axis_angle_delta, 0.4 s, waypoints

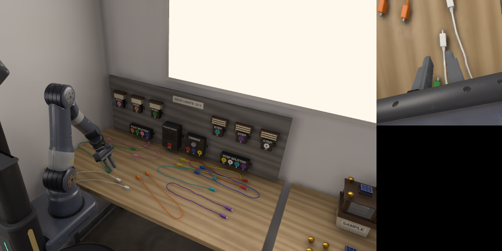R 351 -31 71, 5 -46 -89, -100 -9 -1, 24. Base. Camera -563 -925 1037, 78 38 -49, 46 -89 4

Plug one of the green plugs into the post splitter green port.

position: 13.5 4.9 0.0; rotation: -0.09 0.01 1.00 6.2; gripper: 2.8
